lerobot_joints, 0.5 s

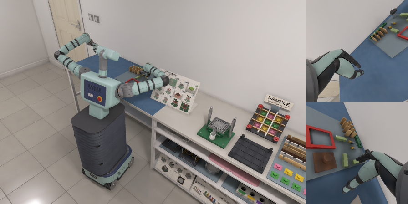R joints 96 70 -73 113 90 -70 66, 563 -147 126, 0 -2 -100, 91 42 0, 81, tips 12 -9 104, 20 86 105, 5 88 105. L joints 103 115 -60 112 132 -90 48, 455 399 313, 0 0 -100, -100 9 0, 1, tips 13 -29 104, 13 -49 105, 6 -37 62. Torso joints 156. Base. Camera -1031 -1078 1240, 70 38 -61, 50 -87 3
{"right_j1.pos": 95.7, "right_j2.pos": 70.2, "right_j3.pos": -73.2, "right_j4.pos": 112.7, "right_j5.pos": 90.1, "right_j6.pos": -70.2, "right_j7.pos": 66.2, "right_grip.pos": 100, "right_thumb_x.pos": 12.4, "right_thumb_y.pos": -8.9, "right_thumb_z.pos": 103.7, "right_index_x.pos": 19.9, "right_index_y.pos": 85.9, "right_index_z.pos": 105.4, "right_middle_x.pos": 5.2, "right_middle_y.pos": 88.1, "right_middle_z.pos": 105.1, "left_j1.pos": 102.6, "left_j2.pos": 115.3, "left_j3.pos": -59.7, "left_j4.pos": 111.7, "left_j5.pos": 131.6, "left_j6.pos": -90.4, "left_j7.pos": 48.2, "left_grip.pos": 1, "left_thumb_x.pos": 12.7, "left_thumb_y.pos": -29.3, "left_thumb_z.pos": 104.2, "left_index_x.pos": 13.4, "left_index_y.pos": -49.2, "left_index_z.pos": 105.1, "left_middle_x.pos": 5.5, "left_middle_y.pos": -36.8, "left_middle_z.pos": 62.2, "t1.pos": 156.0, "forward.pos": 0.0, "left.pos": 0.0, "turn_left.pos": 0.0}

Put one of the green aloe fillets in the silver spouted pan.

{"right_j1.pos": 96.0, "right_j2.pos": 52.9, "right_j3.pos": -77.4, "right_j4.pos": 89.0, "right_j5.pos": 81.3, "right_j6.pos": -75.8, "right_j7.pos": 83.9, "right_grip.pos": 100, "right_thumb_x.pos": 12.4, "right_thumb_y.pos": -9.0, "right_thumb_z.pos": 104.2, "right_index_x.pos": 20.1, "right_index_y.pos": 88.0, "right_index_z.pos": 105.4, "right_middle_x.pos": 5.2, "right_middle_y.pos": 88.1, "right_middle_z.pos": 105.1, "left_j1.pos": 102.6, "left_j2.pos": 115.4, "left_j3.pos": -59.7, "left_j4.pos": 111.8, "left_j5.pos": 131.7, "left_j6.pos": -90.4, "left_j7.pos": 48.2, "left_grip.pos": 1, "left_thumb_x.pos": 12.8, "left_thumb_y.pos": -29.3, "left_thumb_z.pos": 104.2, "left_index_x.pos": 13.0, "left_index_y.pos": -48.8, "left_index_z.pos": 105.2, "left_middle_x.pos": 5.5, "left_middle_y.pos": -36.8, "left_middle_z.pos": 62.3, "t1.pos": 156.0, "forward.pos": 0.0, "left.pos": 0.1, "turn_left.pos": 0.0}
